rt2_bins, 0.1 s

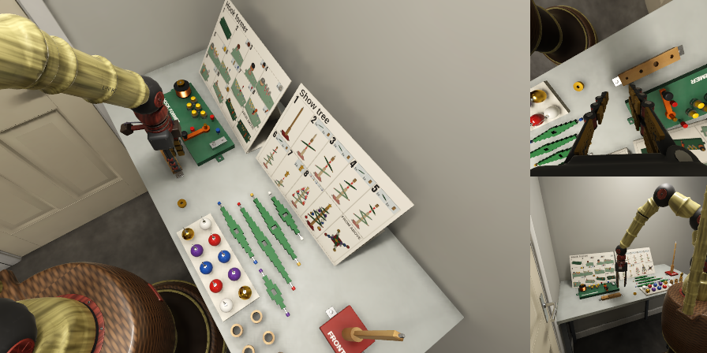R 477 242 93, 1 0 -100, 57 82 1, 42. Base. Camera 350 -272 877, 32 33 -89, 73 -69 1

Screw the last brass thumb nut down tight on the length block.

0 117 113 125 128 128 148 174 128 128 128
